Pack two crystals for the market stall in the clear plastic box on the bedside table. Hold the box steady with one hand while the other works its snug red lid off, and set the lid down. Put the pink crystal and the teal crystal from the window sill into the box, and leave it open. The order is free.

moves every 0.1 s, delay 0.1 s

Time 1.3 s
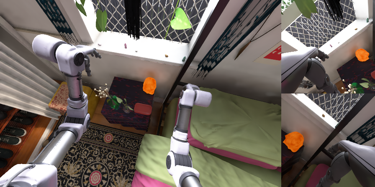C565 R572670330500600500523500597096t515488623i526605624m505606625r484606622l460602603e539642234 L437611347500600501477501403096t515512623i526395624m505394625r484394622l460398603e424629278 E513565

hold
Lt500502500i500498499m500499500
Lt500508497i501490495m500494497r500497499l500499500
Lt500516492i502480488m500487492r499489494l499494496
Lt500520488i503475482m500480486r498481487l498489492
Lt500518487i502480483m500480484r498480485l496482485
Lr499488489l496483484
Lm500493494r499494494
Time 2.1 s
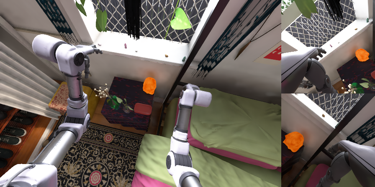C565 R572670330500600500523500597096t515488623i526605624m505606625r484606622l460602603e539642234 L437611347500600501477501403096t515533611i529371609m505373612r482375610l458388596e424629278 E513565

Lr499495495
Lm500499499l499497495
Lr500498498
Rr501490501l500498501
Rr504458494l505476507
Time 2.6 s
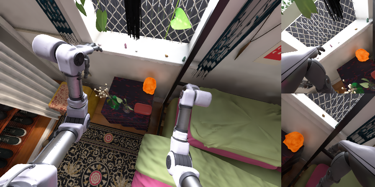C565 R572670330500600500523500597096t515488623i526605624m505606625r484606622l460602603e539642234 L437611347500600501477501403096t515537608i529367604m505367605r481367602l455377584e424629278 E513565

Rr505437467l511447495
Rr503450447l512441467
Rr501480458l507463454
Rr500498478l501491467
Rr500500492l499502486
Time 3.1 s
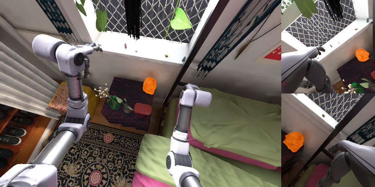C565 R572670330500600500523500597096t515488623i526605624m505606625r489540574l474536576e539642234 L437611347500600501477501403096t515537608i529367604m505367605r481367602l455377584e424629278 E513565

Rr500500496l500501494 Li500501501l500500499
R495499505500499502500 L503503501501500499500t500499500i499505504m500504504r500504504l501504505
R488498512500497506500 L508508502502499498500t500495503i499508507m500507507r501507507l502507508
R478496520500495510500 L513515503504499497500t500493507i499510509m500510509r501510509l502508508
R469495527500493513500 L518520504505498496500t500490509i499511509m500511509r501510509l501505505
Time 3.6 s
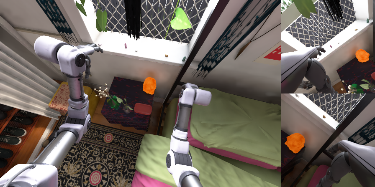C565 R570670332496600500521501598096t515488623i526605624m505606625r489540566l473537560e539641236 L439612347502600502477502403096t515535608i529372608m505370609r481371605l457382590e426630277 E513565

R461495530499492515500 L521525504506497495500t500493506i499511508m500511508r501511508l501505504
R456495531499491516500 L524529506506496495500t500495502i499506504m500506504r501505504l501503502
R455495529500491517500 L525531507505496496500i500504503m500505503r501505503
R455496528500491516500 L524531508503496496500t500498500
R455495528499491516500 L524531510501496497500
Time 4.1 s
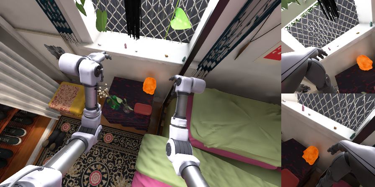C565 R549667347471596496506505600096t515488623i526605624m505606625r489540566l473537560e538633248 L450625350509599512483513402096t515525617i527385619m505384620r483383616l459391598e439638265 E513565

R453495528498490516500 L524530513499496498500t500499500i500501500
R452495525499490516500 L526528516496496499500t500498500
R452494522501490515500 L526525518493497500500i500502500m500501500
R449494517504492515500 L527523518491497501500t500494503i500504502m500502501
R448493513507494514500 L527521518491496502500t499500500i500499500m500500501
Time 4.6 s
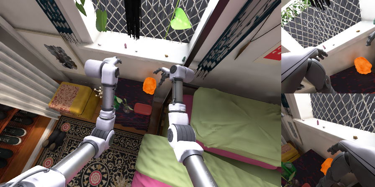C565 R524664359448584487486507599096t515488623i526605624m505606625r489540566l473537560e538619263 L463640357512599507490508401096t515521618i527387620m505386621r483386617l459391598e453638262 E513565

R447494507509495513500 L526521515493496503500t499500500m500499500
R450493504510497512500 L523519511498496505500t500501499
R457494501509499510500 L520515508501497505500
R468495500506500508500 L516510504502498504500
R481497500504500505500 L510505503501499503500
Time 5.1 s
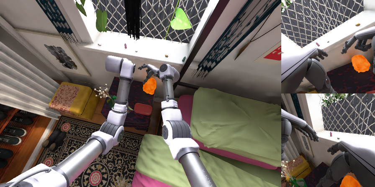C565 R498660364432573493479489597096t515488623i526605624m505606625r489540566l473537560e531616264 L475650364505600499497499400096t515520618i527387620m505386621r483386617l459391598e465632266 E513565

R492498501
R498500500
hold
Rt500501501i500503499m500503500
Rt501505501i501507497m500507499
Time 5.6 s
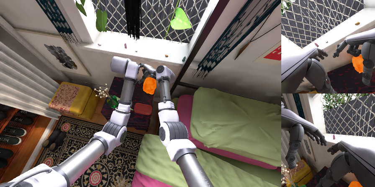C565 R493659364428570496479485597096t515488623i526606624m505606625r489540566l473537560e529616263 L478651364503600500498500400096t515520618i527387620m505386621r483386617l459391598e467631266 E513565

Ri501507497
Ri501506497
Ri501506497
Ri501506497
hold
Ri501506497
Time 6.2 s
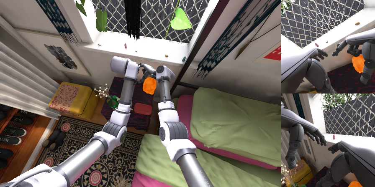C565 R493659364429570496479485597096t516493624i527613621m505613624r489540566l473537560e529616263 L478651364503600500498500400096t515520618i527387620m505386621r483386617l459391598e467631265 E513565

Ri501506497
Ri501506497
Ri501506496
hold
hold
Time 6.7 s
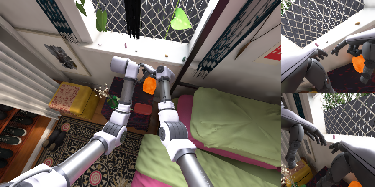C565 R493659364429570496479485597096t516493624i528621617m505613624r489540566l473537560e529616263 L478651364503600500498500400096t515520618i527387620m505386621r483386617l459391598e467631265 E513565

hold
B495499495
B483498484
B466496469
L501503496500500500500 B452495457
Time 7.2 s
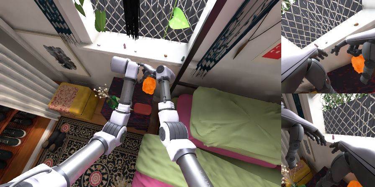C565 R493659364428570496479484596096t516493624i528624615m505613624r489540566l473537560e530616263 L478651365503600500498500400096t515520618i527387620m505386621r483386617l459391598e467631265 E513565

B445494450
B447494452
B455495459
B469497471
B486499486
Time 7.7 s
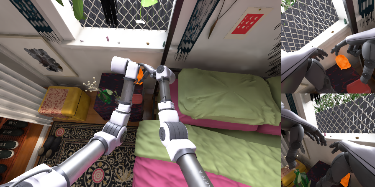C565 R493659363429570496479485597096t516493624i528624615m505613624r489540566l473537560e529616263 L478652364503600500498500400096t515520618i527387620m505386621r483386617l459391598e467631266 E513565

hold
hold
hold
hold
hold
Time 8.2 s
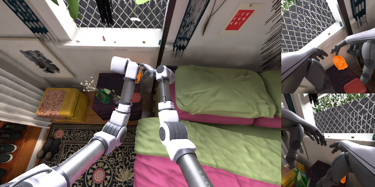C565 R493659364428570496479484597096t516493624i528624615m505613624r489540566l473537560e529616263 L478651365503600500498500400096t515520618i527387620m505386621r483386617l459391598e467631265 E513565

hold
hold
hold
R500501500 L500501500
R500503500e500503500 L500503500e500503500
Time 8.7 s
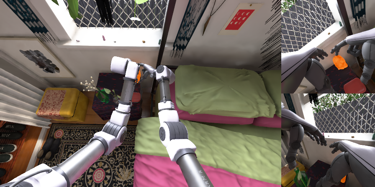C565 R493659364429570496479485597096t516493624i528624615m505613624r489540566l473537560e529616263 L478651364503600500498500400096t515520618i527387620m505386621r483386617l459391598e467631265 E513565

R500507500e500507500 L500507500e500507500
R500511500e500512500 L500511500e500512500
R500514500e500515500 L500515500e500515500
R500518500e500519500 L500518500e500519500
R500521500e500521500 L500521500e500521500
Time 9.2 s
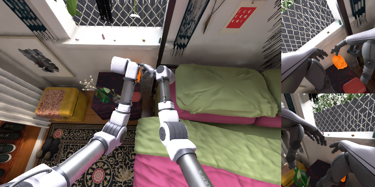C565 R493659364429570496479485597096t516493624i528624615m505613624r489540566l473537560e529616263 L478652365503600500498500400096t515520618i527387620m505386621r483386617l459391598e467631265 E513565

R500525500e501522500 L500525500e500523499
R500527500e502521501 L500527500e499523498
R500527500e501521501 L500526500e499523499
R500524500e500522500 L500524500e500523499
R500520500e499522500 L500521500e500522500
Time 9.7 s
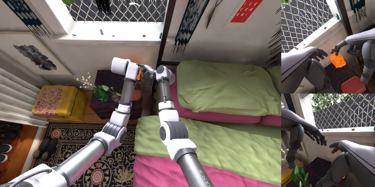C565 R493661364429570496479485597096t516493624i528624615m505613624r489540566l473537560e530616264 L478653365503600500498500400096t515520618i527387620m505386621r483386617l459391598e467632265 E513565

R500521500e499522500 L500521500e500522500
R499522500e500522500 L500521500e500522500
R500523500e500523500 L500522500e500523500
R500522500e500522500 L500522500e500522500
R500522500e500523500 L500522500e500522500
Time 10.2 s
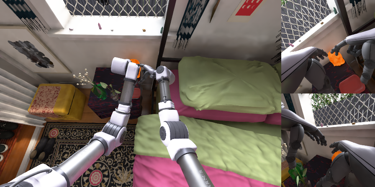C565 R493661364428570496479485597096t516493624i528624615m505613624r489540566l473537560e530616264 L478653365503600500498500400096t515520618i527387620m505386621r483386617l459391598e467632265 E513565

R500522500e500522500 L500523499e500522499
R500522500e500522500 L500522500e500522500
R500521500e500522500 L500521500e500521500
R500522500e500522500 L500522500e500522500
R500523500e500523500 L500523500e500523500
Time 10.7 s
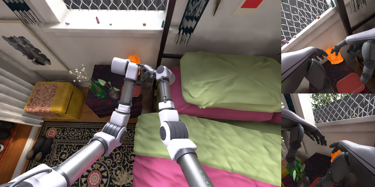C565 R493661364429570496479484597096t516493624i528624615m505613624r489540566l473537560e530616264 L478653365503600500498500400096t515520618i527387620m505386621r483386617l459391598e467632265 E513565

R500522499e500523500 L500521500e500522500
R500523500e500522500 L500522500e500522500
R500521500e500521500 L500521500e500521500
R500520500e500521500 L500521500e500521500
R500521500e500522500 L500521500e500522500
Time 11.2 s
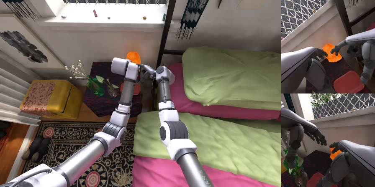C565 R493661364428570496479484597096t516493624i528624615m505613624r489540566l473537560e530616264 L478653364503600500498500400096t515520618i527387620m505386621r483386617l459391598e467632265 E513565

R500522500e500522500 L500522500e500522500
R500521500e500521500 L500521500e500522500
R500522500e500521500 L500522500e500522500
R500520500e500522500 L500521500e500521500
R500521500e500522500 L500521500e500522500
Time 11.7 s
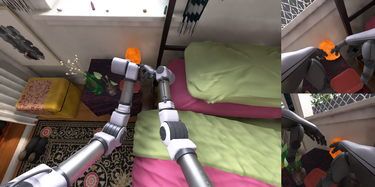C565 R493661364429570496479485597096t516493624i528624615m505613624r489540566l473537560e530616264 L478653364503600500498500400096t515520618i527387620m505386621r483386617l459391598e467632265 E513565

R500522500e500522500 L500522500e500522500
R500522500e500521500 L500521500e500521500
R500522500e500521500 L500523500e500522500
R500521500e500521500 L500521500e500521500
R500520500e500521500 L500520500e500521500
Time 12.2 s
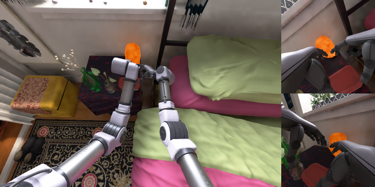C565 R493661364429570496479485597096t516493624i528624615m505613624r489540566l473537560e530616264 L478653365503600500498500400096t515520618i527387620m505386621r483386617l459391598e467632265 E513565

R500521500e500522500 L500520500e500522500
R500521500e500522500 L500521500e500522500
R500521500e500522500 L500521500e500522500
R500518500e499522499 L500518500e500521501
R500514500e498522499 L500514500e501519502
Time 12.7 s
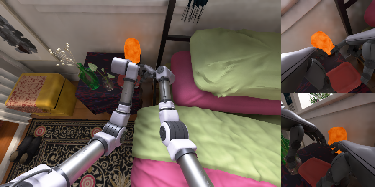C565 R493661364429570496479485597096t516493624i528624615m505613624r489540566l473537560e530616264 L478653364503600500498500400096t515520618i527387620m505386621r483386617l459391598e467632265 E513565

R500510500e499515499 L500510500e501514501
R500507500e500508500 L500507500e500508500
hold
hold
hold
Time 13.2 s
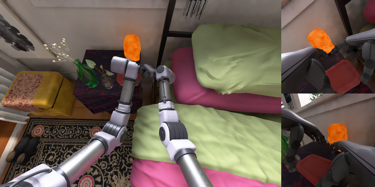C565 R493659364428570496479485597096t516493624i528624615m505613624r489540566l473537560e529616263 L478651364503600500498500400096t515520618i527387620m505386621r483386617l459391598e467631265 E513565

hold
R501509500501500498500 L500507500
R502519500501500497500 L500513499
R503527500500503500500 L500519498500500499500
R502529499499508504500 L500522498
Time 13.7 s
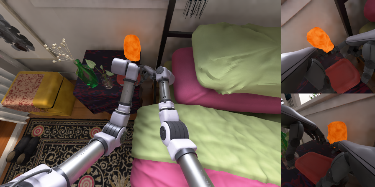C565 R494664364430571496479484596096t516493624i528624615m505613624r489540566l473537560e530616264 L478655364503600500498500400096t515520618i527387620m505386621r483386617l459391598e467632265 E513565

R500531498499511507500 L500522499
R497528498499511509500 L499519499
R492520499500509508500 L499516500
R488511500500507507500 L500515501
R484506500500505507500 L500513501
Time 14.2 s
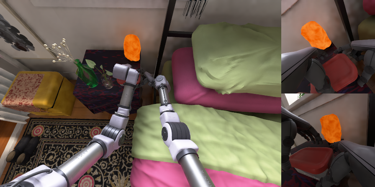C565 R492676364422562508497484599096t516493624i528624615m505613624r489540566l473537560e532617263 L478664364504600500498500400096t515520618i527387620m505386621r483386617l459391598e465634262 E513565

R486505500500504506500 L500512500
R492503500 L500508500
L501503500
hold
hold
Rt501510500m500491501
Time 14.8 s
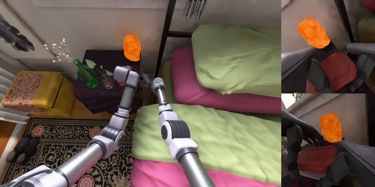C565 R487678364419557511502484599096t516493624i528624615m505613624r489540566l473537560e531615264 L478668364504600500498500400096t515520618i527387620m505386621r483386617l459391598e464635261 E513565

Rt502516500m500485502
Rm500485502
Rt501508500m500485501
Rm500486500
Rt500503500m500486499
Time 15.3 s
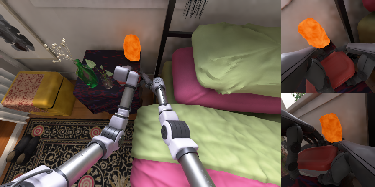C565 R487678364419557511502484599087t518507624i528624615m505595626r489540566l473537560e531615264 L478668364504600500498500400096t515520618i527387620m505386621r483386617l459391598e464635261 E513565

Rt500504501m500486499
Rt500507502m500486499
Rt500512502m500486498
Rt500513502m500486498
hold
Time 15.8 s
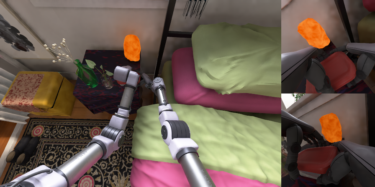C565 R487678364419557511502484599088t519503626i528624615m505588626r489540566l473537560e531615264 L478668364504600500498500400096t515520618i527387620m505386621r483386617l459391598e464635261 E513565

hold
Lt500498501i500504502m500504502r500503502l501503502
Lt500494504i499508504m500508504r501507504l501506505
Lt500491505i499510505m500510504r501510504l502508506
Lt500489504i499511503m500511502r501511503l502508505
Lt500489503i499511502m500511501r501510501l502508505
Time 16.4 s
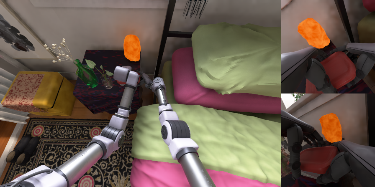C565 R487678364419557511502484599088t519503626i528624615m505588626r489540566l473537560e531615264 L478668364504600500498500400096t515515622i526393624m505393625r484392621l460396602e464635261 E513565

Lt500491501i500497499m500511500r501510500l502507503
Lt500497501i500504502m500501501r500501500l501504502
Lt500483503i499512503m500504501r500503501
Lt500468503i499520503m500508500r500506501
L500500499t501465503i499519503m500510501r500506501
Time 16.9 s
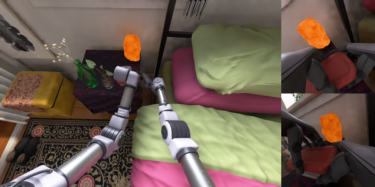C565 R487678364418557511502484599088t519503626i528624615m505588626r489540566l473537560e531615264 L478668364504600500498500400096t515509624i526398625m505399626r484399621l462406607e464635261 E513565

Lt501461503i498522501m500514500l500501500
Lr500506501l501504501
Lt502462503
Lr500506501
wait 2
L500499499
L500496499
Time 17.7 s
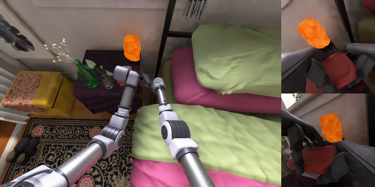C565 R487678364418557511502484599088t519503626i528624615m505588626r489540566l473537560e531615264 L478668364503600500498500400093t515509624i525401625m505400625r484399621l463409608e464635261 E513565

L500492500
L500488500
L500486500
L500486500
L500488500
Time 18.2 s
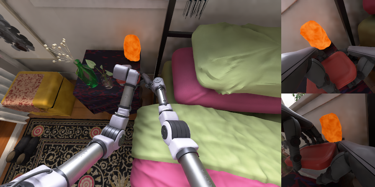C565 R487678364418557511502484599088t519503626i528624615m505588626r489540566l473537560e532615264 L478664364504600500498500400093t515509624i525401625m505400625r484399622l463409608e465635262 E513565

hold
L500498500
hold
Lt503462503i499520502m500513500r500506501
L499500500
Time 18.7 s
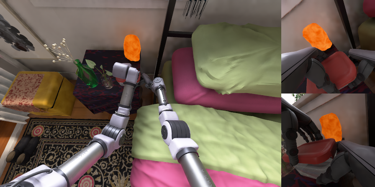C565 R487678364419557511502484599088t519503626i528624615m505588626r489540566l473537560e531615264 L478661364504600500498500400093t515509624i525401625m505400625r484399622l463409608e466634262 E513565

hold
L499500500
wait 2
L492498510500496500500
L485496520500492500500
L476494532500488500500
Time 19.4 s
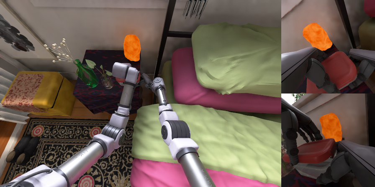C565 R487678364419557511502484599088t520503626i528624615m505588626r489540566l473537560e531615265 L477661365504600500499500400093t515509624i525401625m505400625r484400622l463409608e465634264 E513565

L471494539500484500500
L468498544500482500500
L469504544501482500500
L473512538501484500500
L479520531501486500500t502463503i499520502r499505501
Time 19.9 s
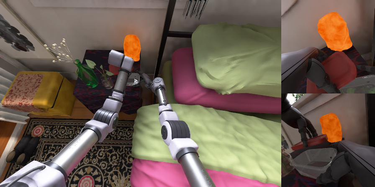C565 R487678364419557511502484599088t520503626i528624615m505588626r489540566l473537560e531615264 L463660385504600500526499403093t515509624i525401625m505400625r484400622l463409608e457623281 E513565

L488526517501492501500i499520502r499505501
L496529505i499520502r499505501
L500531499i499520502r499505501
L501530498500500500500i499520502r499505501
L501525499i499520502r499505501
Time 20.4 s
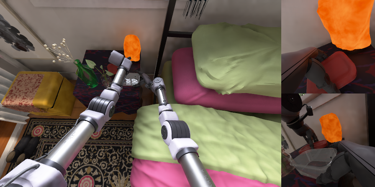C565 R487678364419557511502484599088t520503626i528624615m505588626r489540566l473537560e531615264 L457672393503600501538500408093t515509624i525401625m505400625r484400622l463409608e455614289 E513565

L501519500i499520502r499505501
L500512499t501463503i499520502r499505501
Li499520502r499505501
Li499520502r499505501
Li499520502r499505501
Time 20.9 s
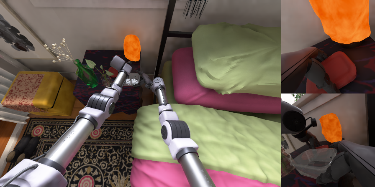C565 R487678364419557511502484599088t520503626i528624615m505588626r489540566l473537560e531615264 L457681393503600501538500408093t515509624i525401625m505400625r484399622l463409608e455611291 E513565

Li500520502r499505501
Li500520502r499505501
L501501500i500520502r499505501
Li500520502r499505501
L501501500i500520502r499505501
Li500520502r499505501
Lt502463503i500520502r499505501
Li500520502r499505501
Rt496494500m500514500 Li500520502r499505501
Rt497496500 Li500520502r499505501
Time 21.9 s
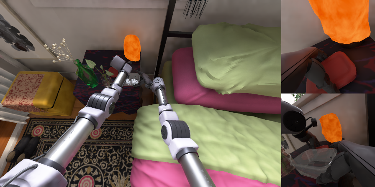C565 R487678364419557511502484599088t520503626i528624615m505588626r489540566l473537560e531615264 L457681393503600501538500408093t515509624i525401625m505400625r484399622l463409608e456610292 E513565

Rt497499500m500514499 Li500520502r499505501
Rt499495499m500515498 Li500520502r499505501
Rt499493498 Li500520502r498505501
Rt499492498m500506499 Li500520502r498505501
Rt499495499 Li500520502r498505501
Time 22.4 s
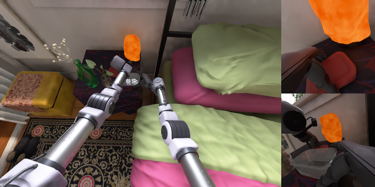C565 R487678364419557511502484599096t516495625i528624615m505612625r489540566l473537560e531615264 L457681393503600501538500408093t515509624i525401625m505400625r484399622l463409608e456610292 E513565

Rt500497499 Li500520502r498505501
Li500520502r498505501
Li500520502r498505501
Li500520502r498505501
Lt503463503i500520502r498505501
Li500520502r498505501
Lt501482503i500510501m500507500r499502500
Lt499500500i500501500m500500501r500500501
Lt500501500i500499500m500499500r500499500l500499500
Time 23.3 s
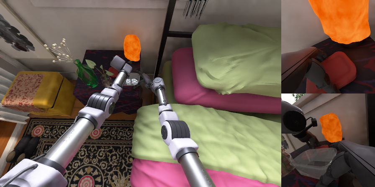C565 R487678364419557511502484599096t515491624i528624615m505611625r489540566l473537560e531615264 L457681393503600501538500408094t515510624i525401625m505400625r484399622l463409608e456610292 E513565

Lr500499500
Lt500499500i500499500m500499500r500499500
Lt500499500m500498500r500498500
Lt500503499i500496500m500494500r500495499l499497499
Lt500507497i501491498m500490499r499493498l499494498
Lt500505497i501494498m500490498r500495498l498492497
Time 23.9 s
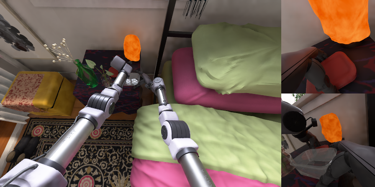C565 R487678364419557511502484599096t515491624i528624615m505611625r489540566l473537560e531615264 L457681393503600501538500408096t515512623i526397625m505397625r484396622l462407608e456610291 E513565

Lt500501499i500498499m500493498l499493497
Lm500499499
Lm500503500l499496497
R504497501500499499500 L499495501
R511493501500497495500 L499486503
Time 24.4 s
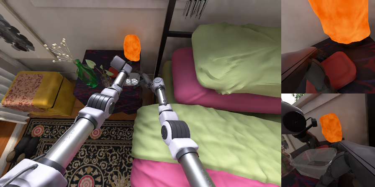C565 R487678364419557511502484599096t515491624i528624615m505611625r489540566l473537560e531615264 L457681393503600501538500408096t515516621i526391623m505388623r484391620l461399604e456610291 E513565

R516485501500493492500 L498475505l499496498
R516475500501489489500 L498465505
R512464502501486488500 L499459504l499495497
R506458502501485487500 L500455503
R505454501500485487500 L502453498500501500500
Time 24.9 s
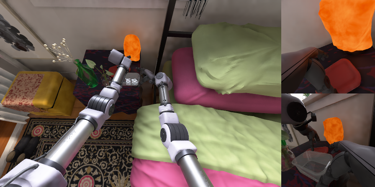C565 R494669364427568501486484598096t515491624i528624615m505611625r489540566l473537560e531618262 L457667394504600501538500408096t515516621i526391623m505390624r484391620l460396602e455612290 E513565

R509452500499486486500 L505451491500502499500
R515450498498488485500 L508451483501503498500
R521449498498490485500 L510453477501504498500
R525448498497492485500 L509457471501504498500
R527449499496494487500 L507460466501504497500
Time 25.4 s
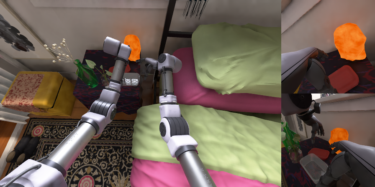C565 R501645363448584486462492592096t515491624i528624615m505611625r489540566l473537560e529610268 L459643389506600503535501406096t515516621i526391623m505390624r484391620l459394600e457617286 E513565

R529448499495495488500 L504463461502504496500
R530451498495497489500 L502467458503503496500
R530451498496498490500 L498472454503502496500
R530452498496499492500 L494477452503501496500
R531451498496500494500 L490481450504500495500
